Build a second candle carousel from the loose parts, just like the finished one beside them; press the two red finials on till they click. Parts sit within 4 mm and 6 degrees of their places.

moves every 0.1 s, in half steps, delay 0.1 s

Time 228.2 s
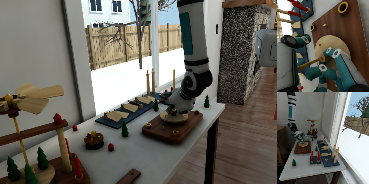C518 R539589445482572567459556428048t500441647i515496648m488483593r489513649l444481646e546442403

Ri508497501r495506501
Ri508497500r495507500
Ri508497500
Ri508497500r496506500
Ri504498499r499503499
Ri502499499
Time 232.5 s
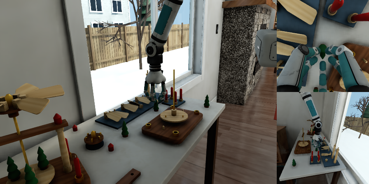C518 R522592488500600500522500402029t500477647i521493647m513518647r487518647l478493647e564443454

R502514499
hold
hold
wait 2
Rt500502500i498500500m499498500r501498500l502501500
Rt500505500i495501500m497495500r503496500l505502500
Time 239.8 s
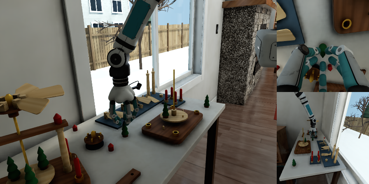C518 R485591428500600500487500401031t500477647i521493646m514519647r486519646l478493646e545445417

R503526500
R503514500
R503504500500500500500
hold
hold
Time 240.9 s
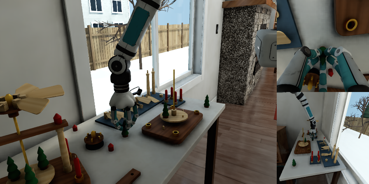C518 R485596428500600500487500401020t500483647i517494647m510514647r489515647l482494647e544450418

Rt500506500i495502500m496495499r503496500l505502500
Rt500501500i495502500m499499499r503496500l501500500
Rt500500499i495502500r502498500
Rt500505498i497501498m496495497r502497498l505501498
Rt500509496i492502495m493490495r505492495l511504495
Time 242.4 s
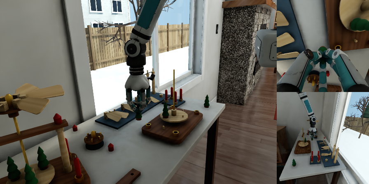C518 R502582444499600497485497401009t500489647i511496646m508510647r492511646l488496646e553435426

R599476574490506500500
R606488570490504500500
R604492554491504501500
R596490532493502500500
R577490502494500499500
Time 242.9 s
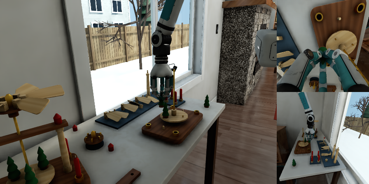C518 R529578462498599488481488403009t500489647i511496646m508510647r492511646l488496646e568426441

R557492477
R535504473i488504492l513507491
R517516483
R507514493
hold
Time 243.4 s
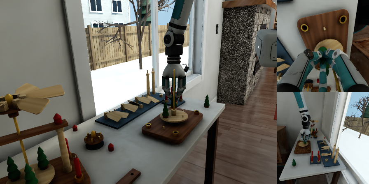C518 R540579458498599486481486403009t500489647i511497646m508510647r492511646l488496646e573422442

hold
hold
R497498500
R496500501
R497506500
R500512500t500510494m488487489
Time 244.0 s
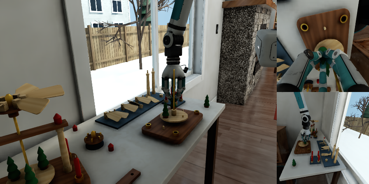C518 R539579458498599486481486403009t500489647i511497646m508510647r492511646l488496646e572423442

R503514500
R504514499
hold
hold
Ri489505493m488487490r509487490l513508491
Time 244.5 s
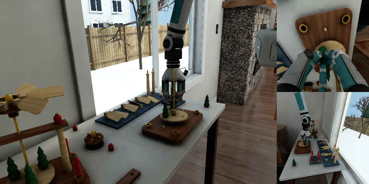C518 R540582458498599486481486403009t500489646i511497645m507510647r492511646l488496646e571426444

hold
Rt500508496i492503495m491490493r507490493l510506494
Rt500502499i497501499m497496498r503496498l503502498
Rt500499500i500499500m500500499r500500501l500499500
Ri501500500m500500499r500501500l499500500
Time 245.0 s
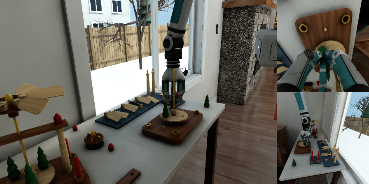C518 R540582457498599486481486403011t500488647i511497646m508511648r492512647l487496647e571425444

Rt500499499i501500499m500500499r500500499
Rm500501500r500500499l499500500
Rt500497499i503499499m502502499r498502499l497499499
Rt500493500i507497500m504506499r496505499l493498499
Rt500491501i509497501m505507500r494508500l491497500
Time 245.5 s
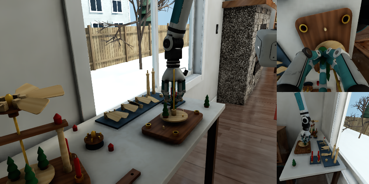C518 R540582457498599486481486403015t500485646i514496645m509513647r490514646l485495646e571425444

Rr496505501l494498501
Ri504499501m502503500r499502501
hold
R501494502
R501472504
R503450508500502500500l501500500
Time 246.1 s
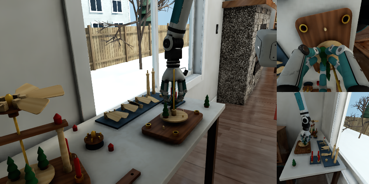C518 R539582458498599486481486403030t500477647i521493646m514519646r487519647l478493647e571425444

R508456511
R514474517
R527490535500502497500
R543502550504502495500
R564516555511498495500
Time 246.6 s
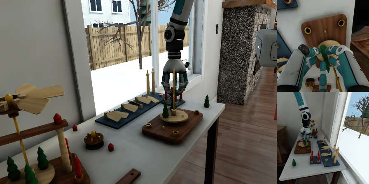C518 R542574462499599486479487403030t500477647i521493646m514519646r487519647l478493647e577420443

R579528549518496497500
R591540538517498500500
R591544528514500502500
R559528517
hold
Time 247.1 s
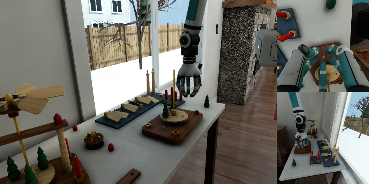C518 R561581474500600497480497402030t500477647i521493646m514519646r487519647l478493647e583422453

R503500498
hold
R502498499 B500499500
B496492500
B490481500
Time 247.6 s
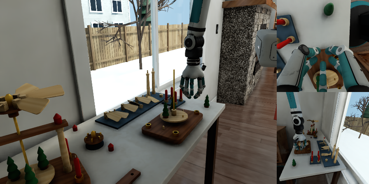C518 R566583476500600499480499402030t500477647i522493646m514519646r487519647l478493647e584423454

B485471500
B484468500
B487474499
B493488499
hold
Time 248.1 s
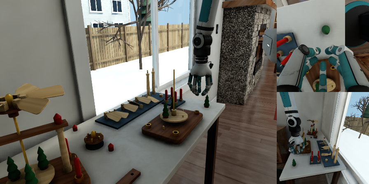C518 R579583485500600499480499402030t500477647i522493646m514519646r487519647l478493647e596423463

hold
hold
hold
hold
hold
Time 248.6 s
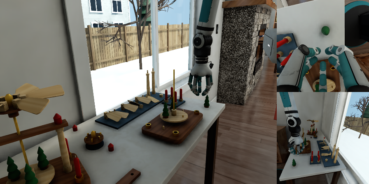C518 R578583485500600499480500402030t500477647i522493646m514519646r487519647l478493647e597423463

hold
hold
R524492520500498500500
R545490539500494500500
R555498539500492500500
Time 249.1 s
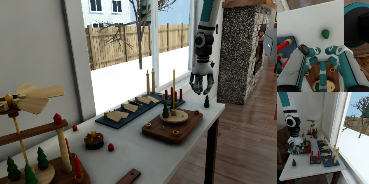C518 R582582488500600499481499402030t500477647i522493646m514519646r487519647l478493647e598423464

R552508524500492500500
R533506511500494500500
hold
hold
hold
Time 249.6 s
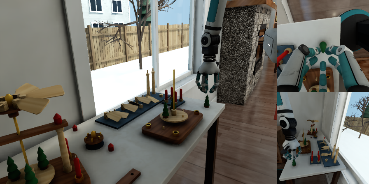C518 R590583493500600499487499401030t500477647i522493646m514519646r487519647l478493647e605423469

hold
hold
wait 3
R502518496
R504534495
R502540496
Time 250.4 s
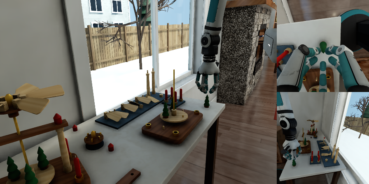C518 R590585493500600499487499401030t500477647i522493646m514519646r487519647l478493647e604424469

R502538499
R503534498
R502528499
R502516499
hold
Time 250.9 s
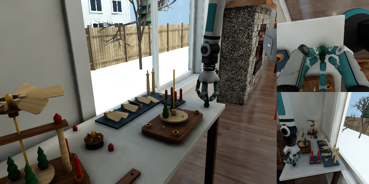C518 R591595492500600499487499401030t500477647i522493646m514519646r487519647l478493647e601433475

hold
hold
Rt500504500i497501501m498498501r502496500l503501500
Rt500506500i496501501m498496501r503495500l505502500
Ri495501500m497496500l505502500
Rt500506500i494502500m496495500r503495500l505502500
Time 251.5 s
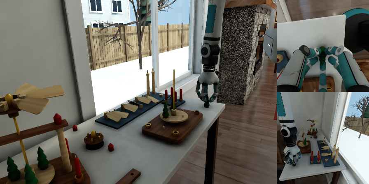C518 R591596492500600499487499401025t500480647i520494647m513518647r488517647l480493647e601433475

Rt500506500i494502500m496495500r503495500l505502500
Rt500506500i494502500m497495500r504495500l505502500
Rt500501499i494502499m496494499r501499499l506502499
Rt500504497i495501497m497496497r503496497l504501497
Rt500509495i490503494m494492494r507491493l510503494
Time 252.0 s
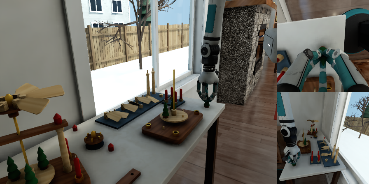C518 R591596492500600499487499401014t500486648i514495648m509513648r491513648l485495648e601433475

Rt500512493i486505490m491488490r510486490l515505490
R502482499t500512493i485505490m490487490r510485490l516505490
R500452497t500511494i486505492
R497418495t500510495m490489492
R492394489i487504492r509487491
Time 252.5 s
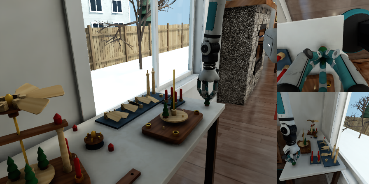C518 R591591492500600499486499401009t500489646i511496646m508510646r492511646l488496646e602429473

R482386478500498500500
R470390465500496500500
R453408448501494502500
R437432432501492502500
R427446422504486502500l514506492
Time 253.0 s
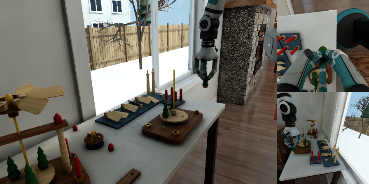C518 R583563484499600500489500401009t500489646i511496646m508510646r492511646l488496646e609408450

R425452418506478505500
R429460413506472508500
R434472404506472508500
R443486396505476507500
R448502392502480506500
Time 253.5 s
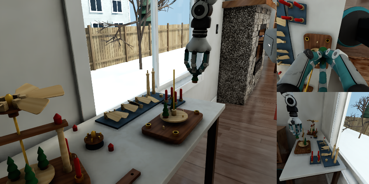C518 R566552464495600505507506400009t500489646i511497646m508510646r492511646l488496646e610400429

R453516403501484504500m489490492r509486491l514506491
R457522423501488504500
R464534449501492504500
R471552476
R483564493500498503500
